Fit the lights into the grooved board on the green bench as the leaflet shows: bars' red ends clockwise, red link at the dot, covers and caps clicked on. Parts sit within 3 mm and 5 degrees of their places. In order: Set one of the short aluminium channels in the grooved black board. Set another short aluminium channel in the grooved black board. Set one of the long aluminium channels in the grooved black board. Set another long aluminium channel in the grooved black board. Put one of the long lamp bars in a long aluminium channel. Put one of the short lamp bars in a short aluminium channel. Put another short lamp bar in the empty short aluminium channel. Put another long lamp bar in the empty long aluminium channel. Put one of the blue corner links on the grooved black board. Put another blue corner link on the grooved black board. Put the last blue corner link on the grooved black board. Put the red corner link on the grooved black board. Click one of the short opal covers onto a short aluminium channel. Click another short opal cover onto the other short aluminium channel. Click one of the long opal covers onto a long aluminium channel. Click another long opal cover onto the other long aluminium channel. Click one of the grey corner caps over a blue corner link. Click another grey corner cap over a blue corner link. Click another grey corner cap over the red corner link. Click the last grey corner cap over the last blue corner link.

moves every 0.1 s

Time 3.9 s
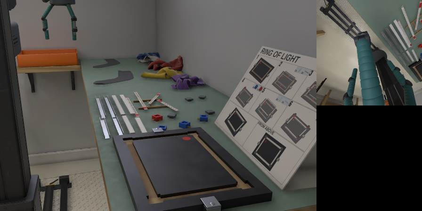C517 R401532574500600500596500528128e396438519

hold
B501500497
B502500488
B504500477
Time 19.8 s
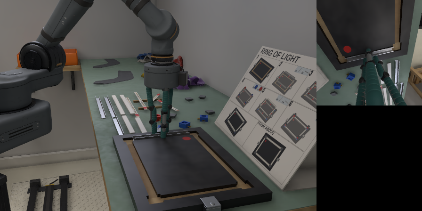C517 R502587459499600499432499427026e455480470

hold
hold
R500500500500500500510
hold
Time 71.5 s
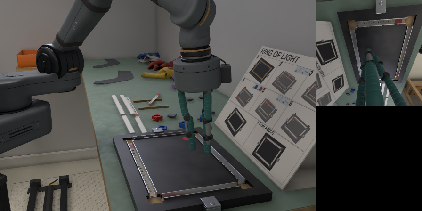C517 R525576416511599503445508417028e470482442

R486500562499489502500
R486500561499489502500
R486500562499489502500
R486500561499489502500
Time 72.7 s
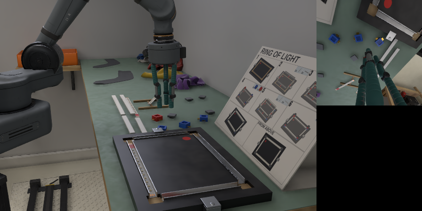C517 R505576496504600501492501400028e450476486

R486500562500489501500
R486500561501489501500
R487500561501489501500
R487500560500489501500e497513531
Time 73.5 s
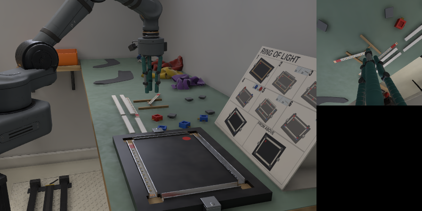C517 R491578547500600499524499403028e447486513

R495523523501495501500
R498519510
R501510503
R501503499
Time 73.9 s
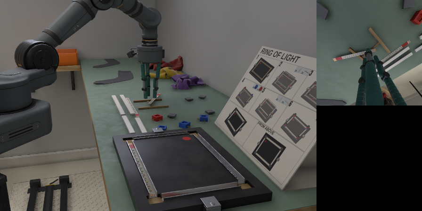C517 R490586554499600499528500404028e448491518

R501501499
hold
hold
R500506500500500499500
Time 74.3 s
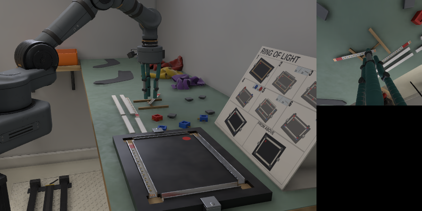C517 R490586554499600500528500404028e448491517

R500511500
R500512500
R500509500
R500506500
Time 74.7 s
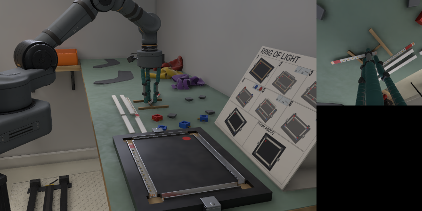C517 R490591553500600500528500404028e449493518

hold
R500501500
R500500500500500500488
hold
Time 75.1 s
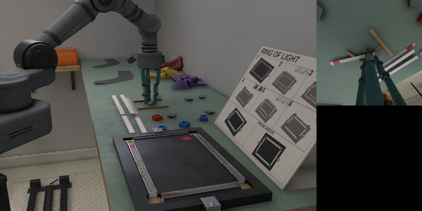C517 R490591553500600500528500404028e449493518

hold
hold
hold
R500500500500500500494
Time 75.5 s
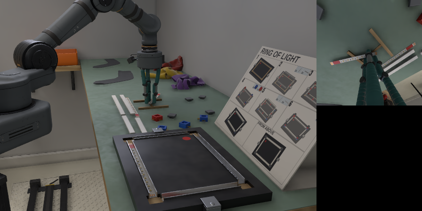C517 R490591553500600500528500404021e449493518

hold
hold
R500489500
R500478498
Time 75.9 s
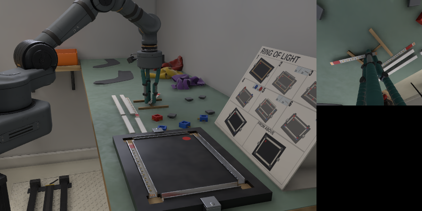C517 R490591553500600500528500404020e449492518

R499468492500502500500
R499466483501505501500
R499475467502510503500
R499489452502515504500
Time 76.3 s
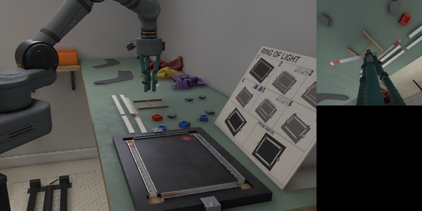C517 R490577546500600502521502402020e446484510

R498497443502518504500
R498499439502519504500
R497500437502519505500
R498500438502518506500
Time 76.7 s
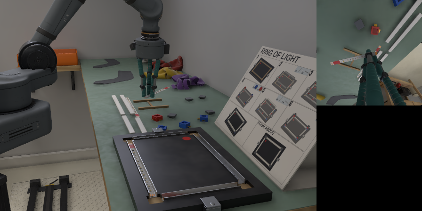C517 R490576520495600508492507401020e444476495

R498500438502518506500
R498500438501518506500
R498501437501519506500
R498501438501519506500
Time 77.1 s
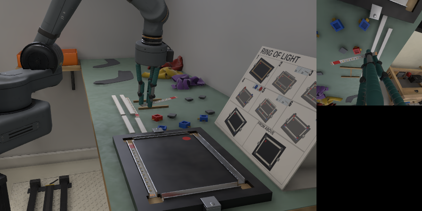C517 R489576493490599513464509407020e446473481

R498501437500519506500
R498500438500518507500e512504470
R498502442500517507500
R498505447500515506500
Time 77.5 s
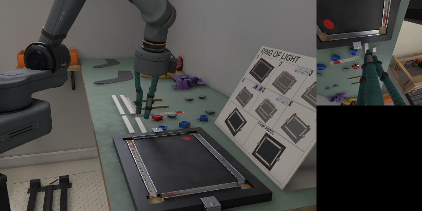C517 R489576466485597518440506421020e452474467

R499509460500511504500
R499511475500507503500
R500510490
R501507498
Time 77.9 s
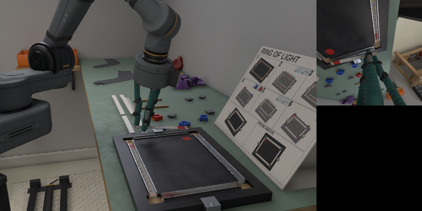C517 R489580454482596521430503428020e457477459

R500504500
hold
hold
hold
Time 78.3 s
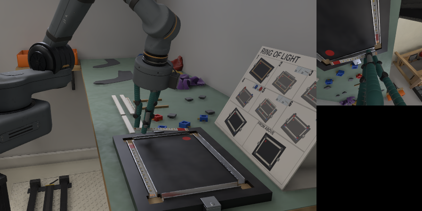C517 R489581454482596520431502428020e457477459

R501502501499501500500
R501503501
R500504501
R500504500
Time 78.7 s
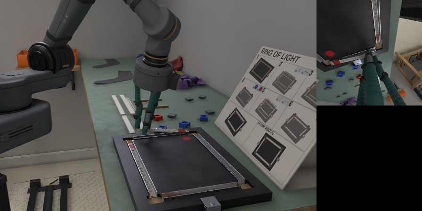C517 R489582455483597520430502429020e458477459

hold
R500501499499500500500
R500503499493499498500
R499505501488498497500
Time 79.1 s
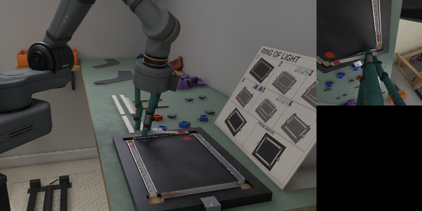C517 R489584454484597516430500428020e457477461

R499505503485498496500
R500504502485498496500
R500502501490499497500
hold
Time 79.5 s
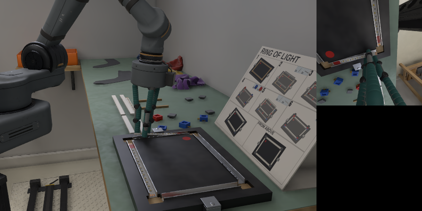C517 R489585455489599496432490428020e452476469

hold
hold
R500500500501500500510
R500500500500500500508
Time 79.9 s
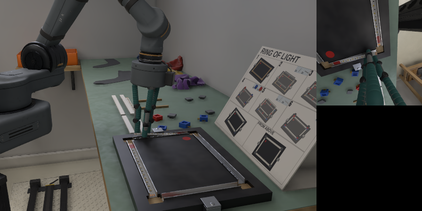C517 R489585455489599496432490428020e451476469

R500500500
hold
hold
hold
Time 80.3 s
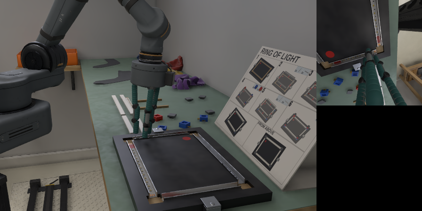C517 R489585455489599496432490428028e451476469

R500490500
R500480501500500500505
R498478507501497500500
R496483516501492500500
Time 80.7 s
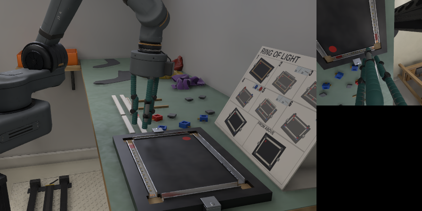C517 R489578457490599496434491425033e448474470

R493490531502485500500
R489496546503479500500
R488499554503475499500
R487500557503473499500
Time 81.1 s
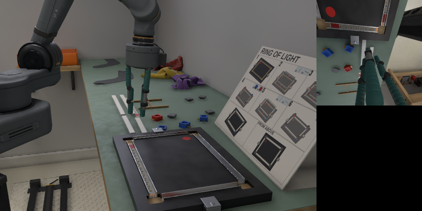C517 R484576474492600497457494410033e440471478

R487500559503471499500
R487500558503472499500
R487500558503472499500
R487500558503472499500
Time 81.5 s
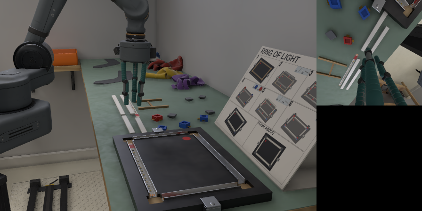C517 R477576502495600497505498400033e433471489

R487500558503472499500
R487500559503472498500
R487500558503472498500
R487501558502472498500
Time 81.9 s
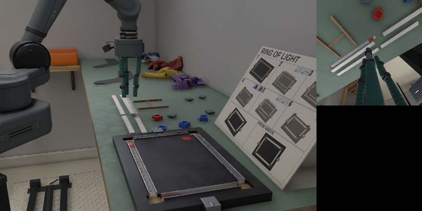C517 R470576528498600498546500411033e429473499

R488505555502474498500
R489510550502477498500
R493519536502483499500
R496524522502489499500
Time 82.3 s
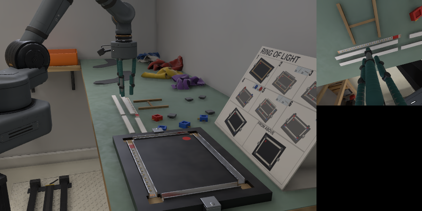C517 R465582546500600499571499430033e429478511

R500519510
R501510502501499500500
R501504499
hold
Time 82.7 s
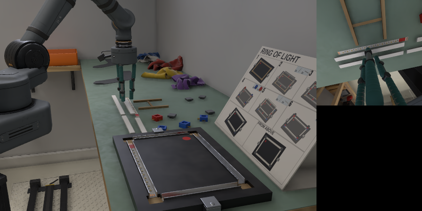C517 R465586548500600500573500432033e430480513

hold
hold
R500506499
R500511499500501500500
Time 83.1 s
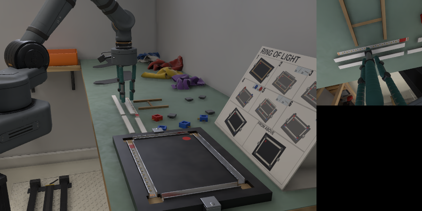C517 R465587548500600500573500432033e430480513

R499512500
R500509500
R500505500
R500502500
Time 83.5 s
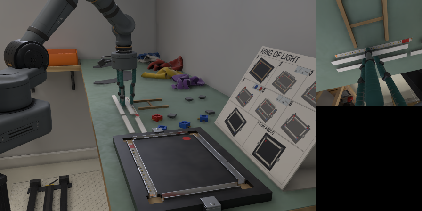C517 R465591548500600500573500431033e432482515

R500501500
hold
R500500500500500500485
hold
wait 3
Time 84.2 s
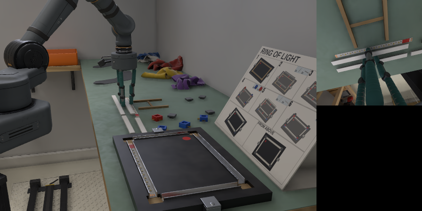C517 R465592548500600500573500431029e432482515

hold
hold
hold
hold
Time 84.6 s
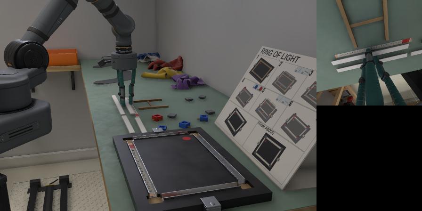C517 R465592548500600500573500431026e432482515

hold
R500492500
R499485500
R493483498
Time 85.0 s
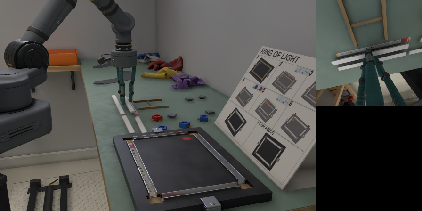C517 R465588548500600500573500431026e431481514

R484485496
R474490493
R467495491
R467502491
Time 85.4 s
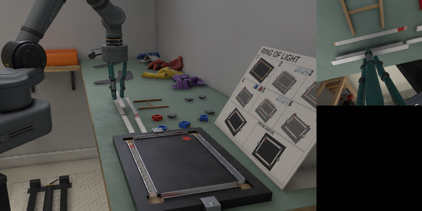C517 R455584545500600501573500431026e422476509

R471507493
R482512495
R491514498
R497513499
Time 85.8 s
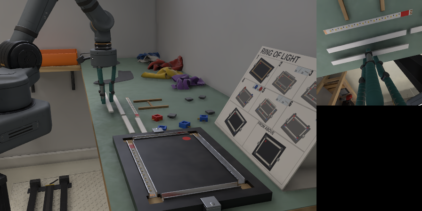C517 R446588542500600500573500431026e417475509

R500510500
R500506500
R500503500
hold
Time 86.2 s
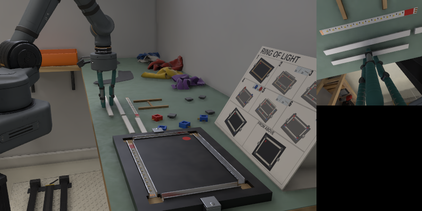C517 R446592542500600500573500431026e418476511

hold
R500500500500500500510
R500500500500500500508
hold
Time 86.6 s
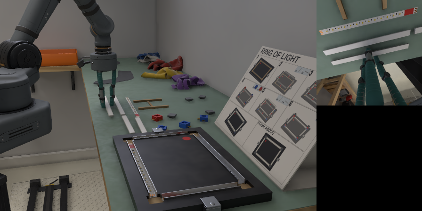C517 R446592542500600500573500431031e418476511

hold
hold
hold
R500490500
R501478499500500500493
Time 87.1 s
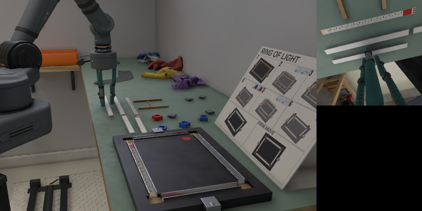C517 R446590542500600500573500431035e418476510

R507468497
R516465492
R531475486e508497488
R544489480e522502492
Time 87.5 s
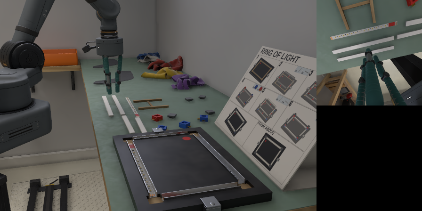C517 R456576538500600501573500431028e417472504

R549502478500501500500
R548513478
R536523483
R522528490
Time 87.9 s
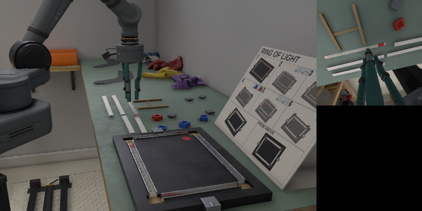C517 R474583530499600500572501431028e432475503

R509521496
R502511499
R500504500
hold
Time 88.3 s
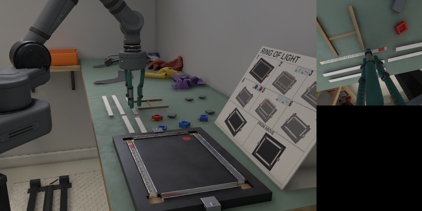C517 R475588530500600501572500431028e436478504

hold
hold
R499506500
R498511500499501500500
R499512500
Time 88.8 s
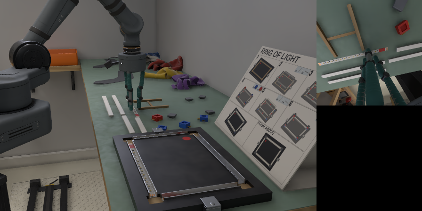C517 R475590530500600500572500430028e437479505

R500509500
R500506500
hold
hold
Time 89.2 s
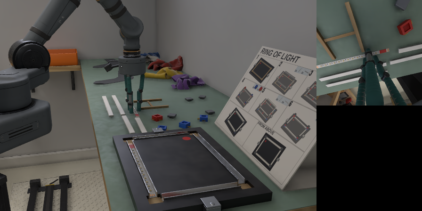C517 R475593530500600500571500430027e438480506

R500501500500500500490
hold
hold
R500501500500500500492
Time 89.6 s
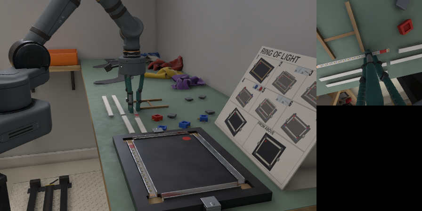C517 R475593530500600500571500430021e438480506

hold
hold
R501501500500500500494
hold
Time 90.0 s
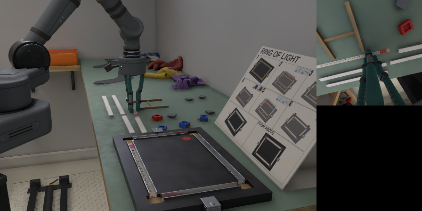C517 R475593530500600500571500430020e438480506

hold
R500490500
R501478499
R504467493500499499500
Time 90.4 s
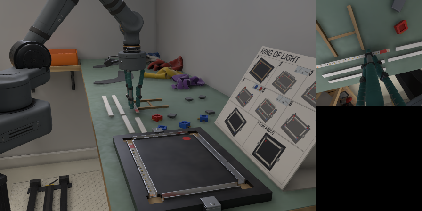C517 R475587529501600500572499430020e436478504

R508463484
R516472469500500499500
R523484456499500498500
R528494447499500497500
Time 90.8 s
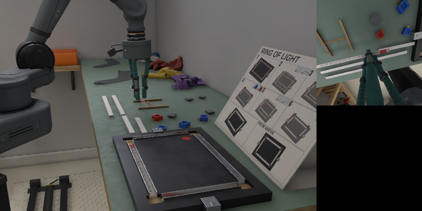C517 R483576515504600500572497431020e434472495

R530498442500500497500
R531500441500500497500
R531500442499500496500
R530500442499500496500
